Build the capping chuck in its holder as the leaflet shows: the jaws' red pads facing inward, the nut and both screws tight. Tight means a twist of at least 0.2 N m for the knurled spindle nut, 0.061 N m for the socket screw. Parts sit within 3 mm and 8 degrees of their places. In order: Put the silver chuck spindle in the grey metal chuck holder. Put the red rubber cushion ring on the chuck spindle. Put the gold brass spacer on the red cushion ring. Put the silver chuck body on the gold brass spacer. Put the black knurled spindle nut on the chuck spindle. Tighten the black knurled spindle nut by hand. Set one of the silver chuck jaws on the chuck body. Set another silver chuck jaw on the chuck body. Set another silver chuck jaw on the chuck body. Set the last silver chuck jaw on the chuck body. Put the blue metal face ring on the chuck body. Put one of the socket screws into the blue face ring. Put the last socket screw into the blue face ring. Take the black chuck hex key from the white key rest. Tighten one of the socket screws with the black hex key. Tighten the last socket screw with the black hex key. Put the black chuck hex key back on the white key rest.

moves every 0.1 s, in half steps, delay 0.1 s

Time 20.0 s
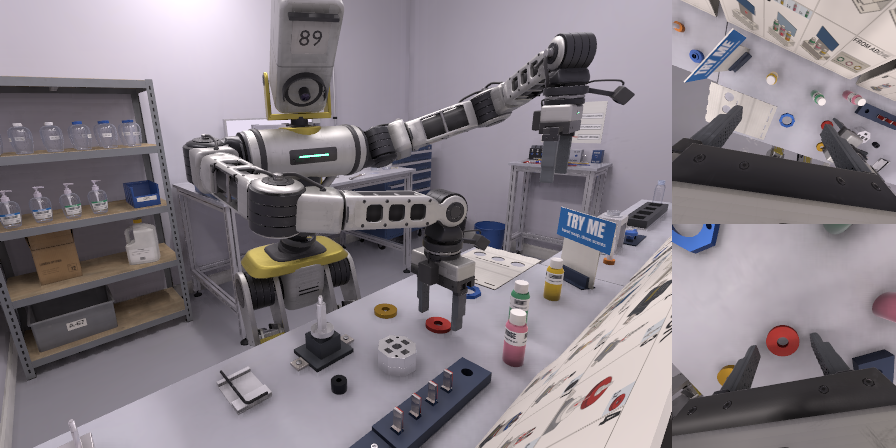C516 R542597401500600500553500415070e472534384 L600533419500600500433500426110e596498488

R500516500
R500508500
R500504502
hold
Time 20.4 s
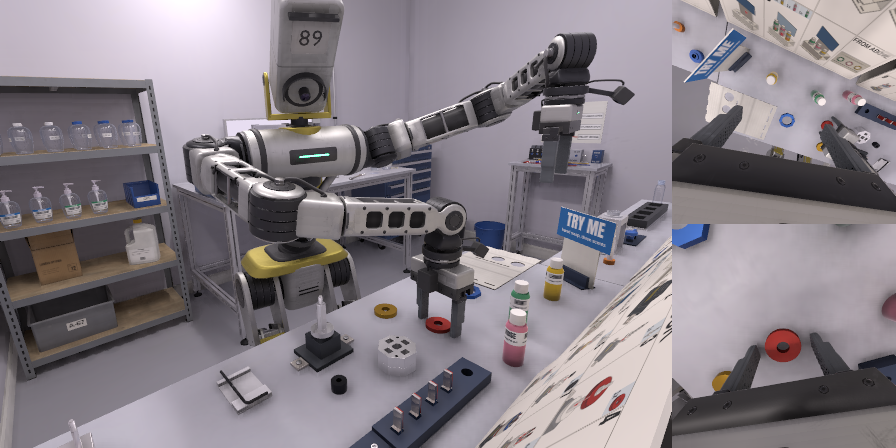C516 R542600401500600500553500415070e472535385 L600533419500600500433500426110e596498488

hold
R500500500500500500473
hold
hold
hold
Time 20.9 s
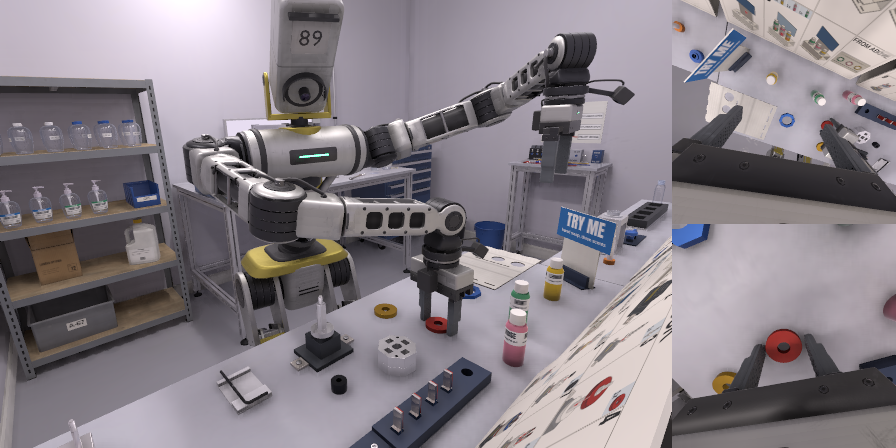C516 R542600401500600500553500415046e472535385 L600533419500600500433500426110e596498488

hold
R500500500500500500497
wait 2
R500492500
R496482498
R480468493
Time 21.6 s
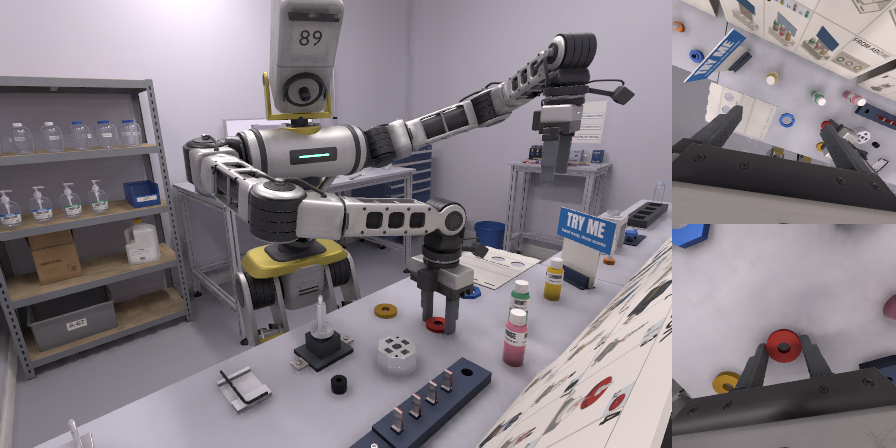C516 R542599401500600500553500415045e472534384 L600533419500600500433500426110e596498488

R462456487
R443448480
R429444478
R421442475
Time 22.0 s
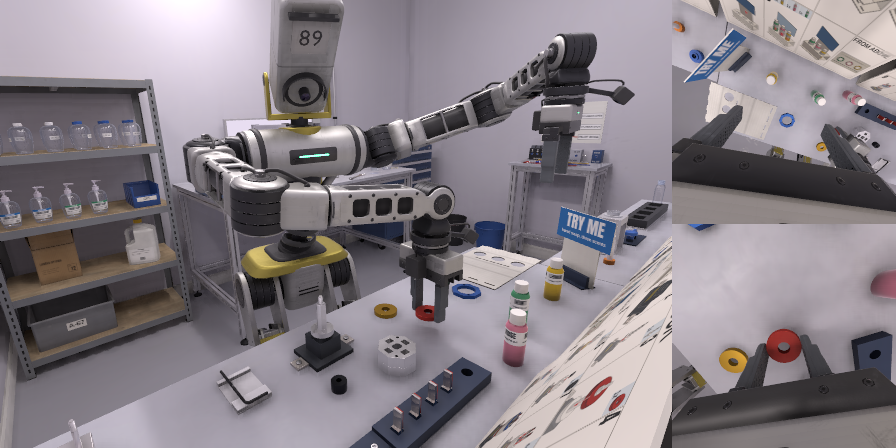C516 R532589398500600500553499415045e461529376 L600533419500600500433500426110e596498488

R419442473
R419442473
R419442473
R417446473
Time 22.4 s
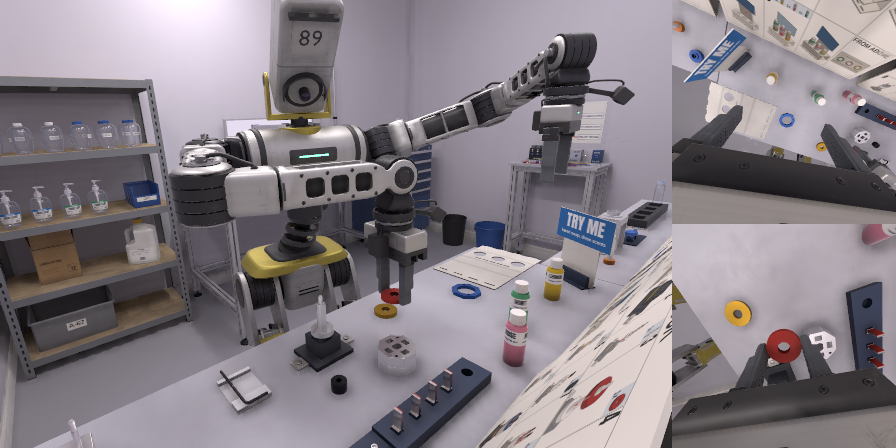C516 R515576392501600500553499415045e443522370 L600533419500600500433500426110e596498488

R415452473e412474487
R411468471e406480493
R409484471e402492499
R413496471e408500507
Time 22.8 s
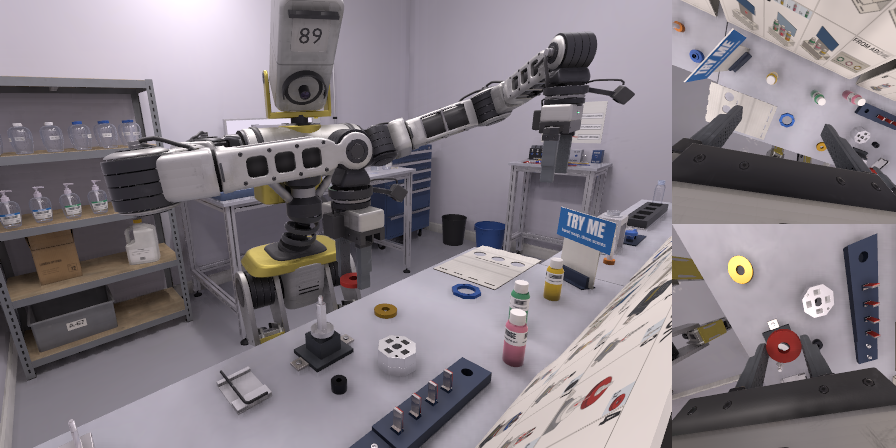C516 R496568386501600500553499415045e423518368 L600533419500600500433500426110e596498488

R423504475 Le498502500
R449510484
R474512491
R490514496 L502504500
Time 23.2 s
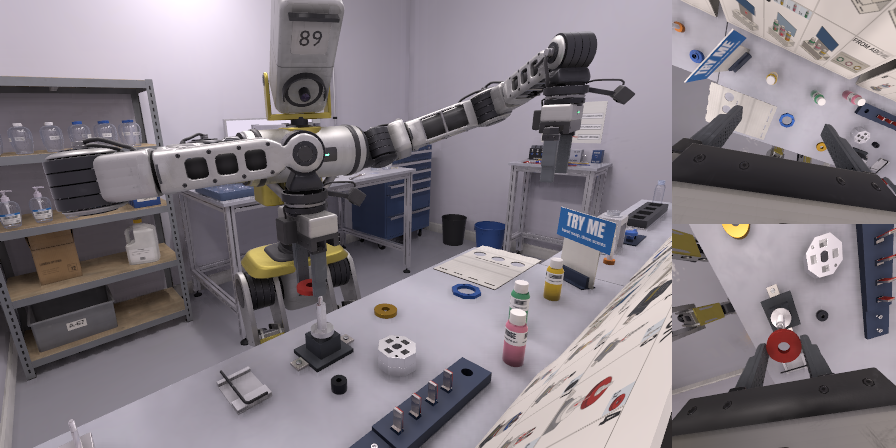C516 R482568382501600500553499415045e410519370 L600532419500600500433500426110e596498488

hold
hold
hold
hold
R508502504
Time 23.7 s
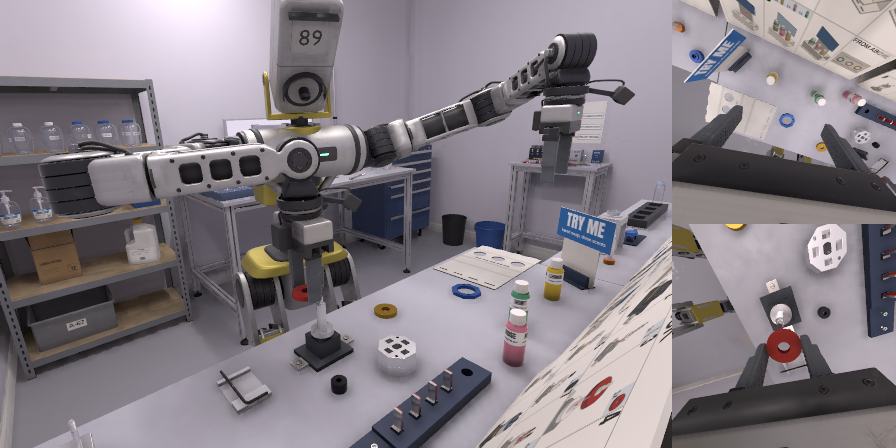C516 R481570381500600500553500415045e410519370 L600533419500600500433500426110e596498488

R516504511500500502500
R524510515
R524516515498500502500
R516522511
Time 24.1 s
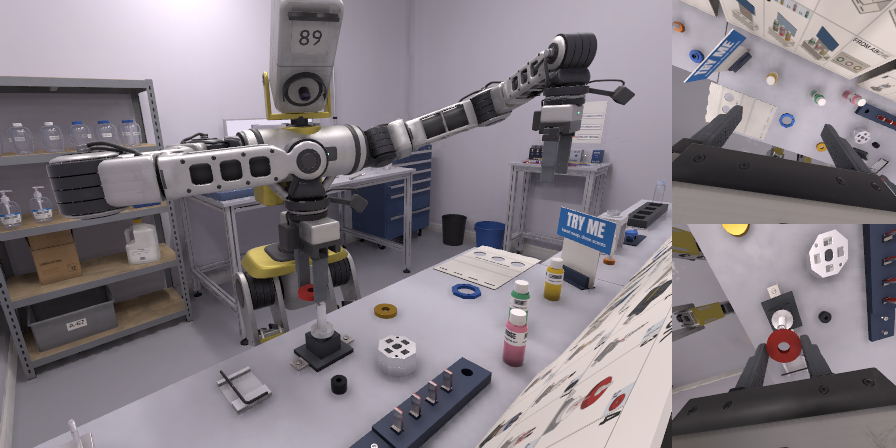C516 R485571384499600500553500415045e416520369 L600533419500600500433500426110e596498488

R506526504
R502528500
R500528500
R500536500
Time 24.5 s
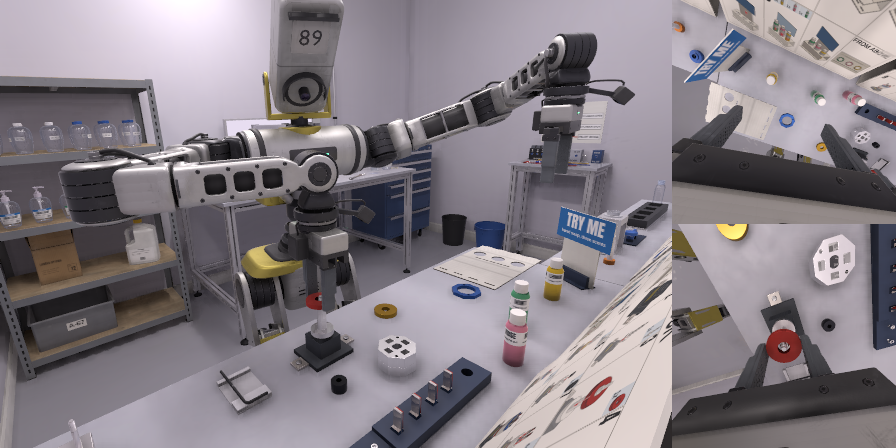C516 R486577384499600499553500415046e417523369 L600533419500600500433500426110e596498488

R500540500
R500538500
R500534500
R500524500
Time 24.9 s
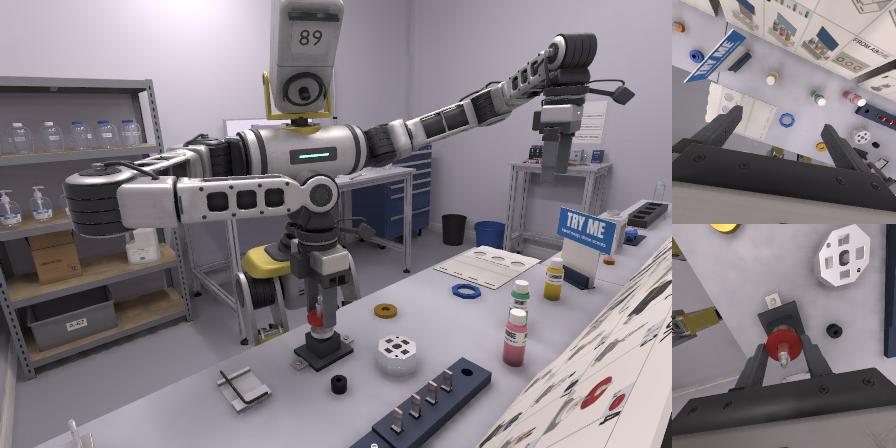C516 R486585384498600499553500415046e417527369 L600533419500600500433500426110e596498488

R500514500
hold
hold
hold
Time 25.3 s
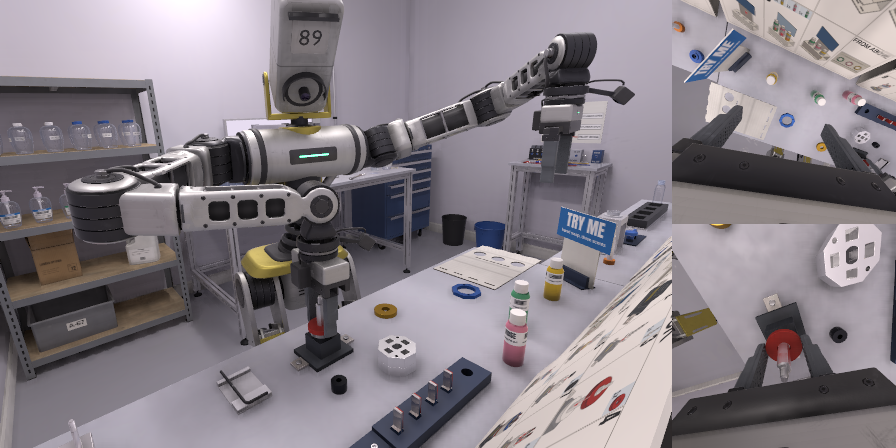C516 R486587385499600499553500415047e417528369 L600533419500600500433500426110e596498488

R500502500500500500515
hold
hold
hold
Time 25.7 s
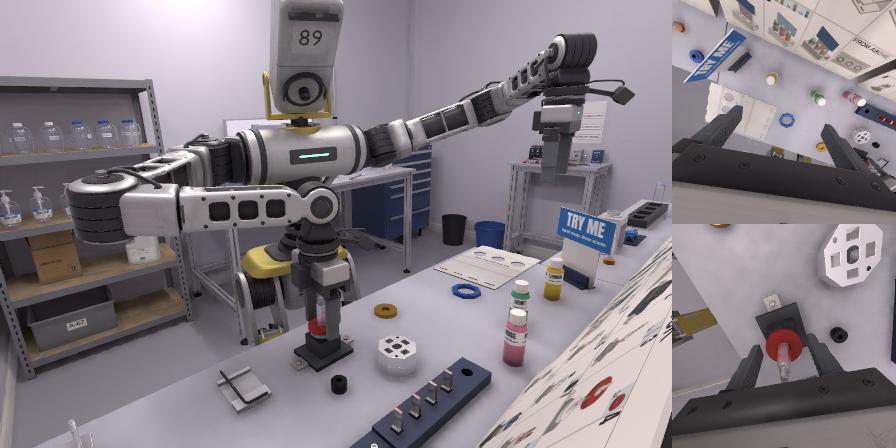C516 R486588385498600499553500415062e417528369 L600533419500600500433500426110e596498488

R500494500
R500484500
R500460500
R500432500
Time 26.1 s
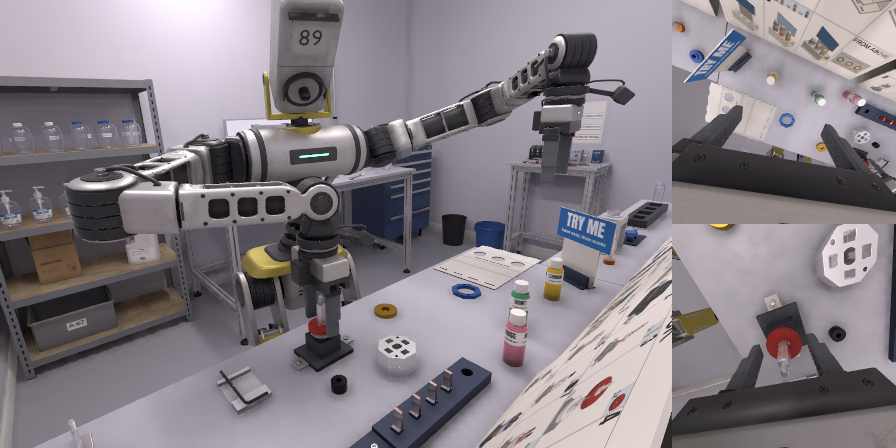C516 R486583384499600499553500415062e417526369 L600533419500600500433500426110e596498488

R506418506
R519424519
R539454537
R558494556
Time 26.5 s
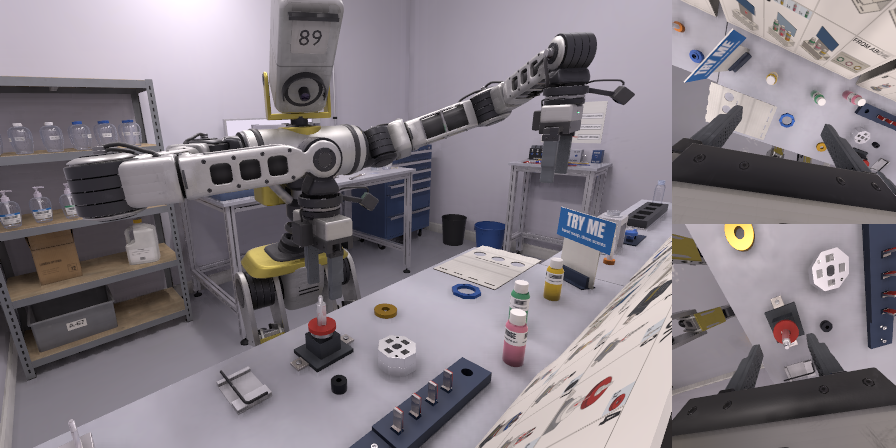C516 R491569389499600499553500415062e422519368 L600533419500600500433500426110e596498488

R568526564502500500508
R570546566
R568556566
R566560566500500498500
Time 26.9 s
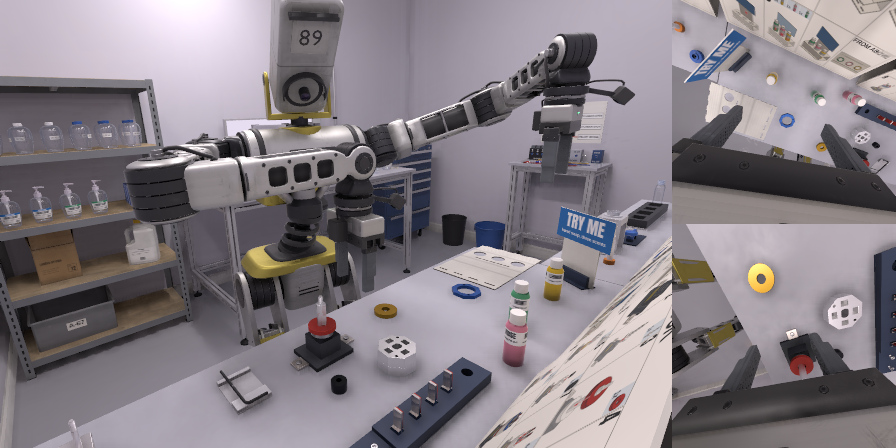C516 R505577403498600500553501415070e442524370 L600533419500600500433500426110e596498488

R564560562
R558558556
R543550541
R523540523500500498500
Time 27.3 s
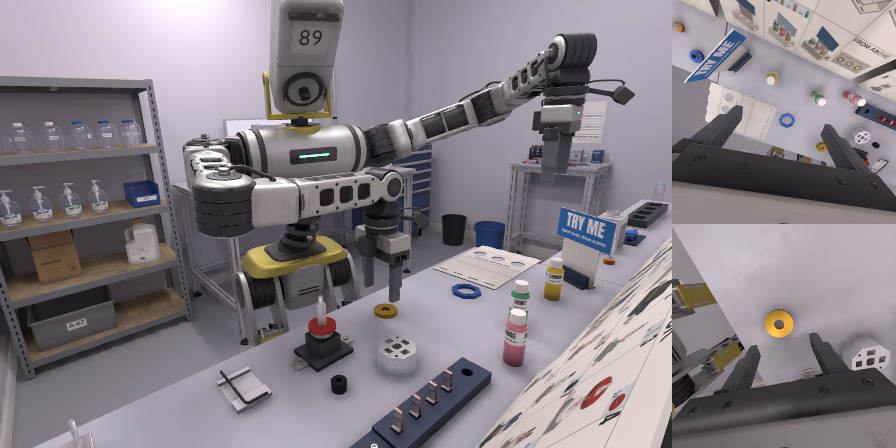C516 R517588414499600500553500415070e455529374 L600533419500600500433500426110e596498488

R510524508
R502510502
R500504500
hold
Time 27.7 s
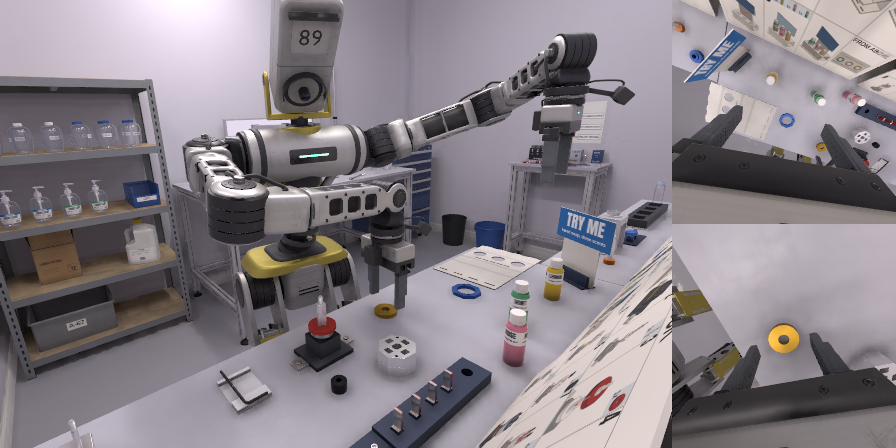C516 R519593416499600500553500415070e459532376 L600533419500600500433500426110e596498488

R500500500
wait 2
R500506500
R498514500
R498522500
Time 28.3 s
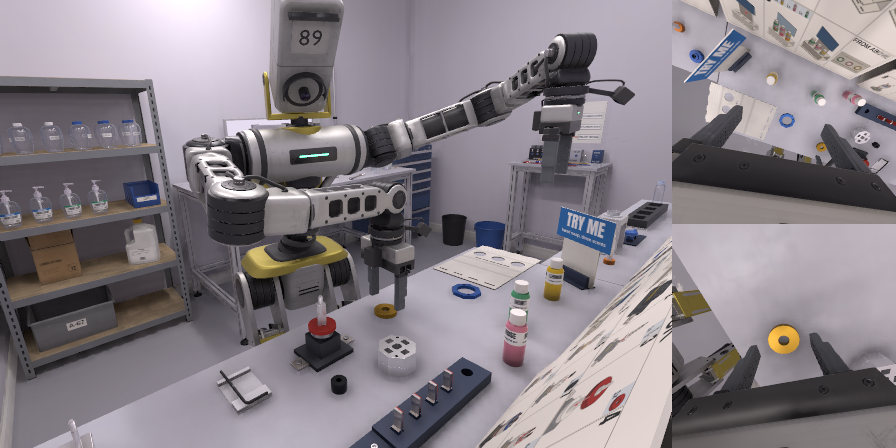C516 R519594416500600500553500415070e459533376 L600533419500600500433500426110e596498488

R498528498
R498524498500500498500
R498518500
hold
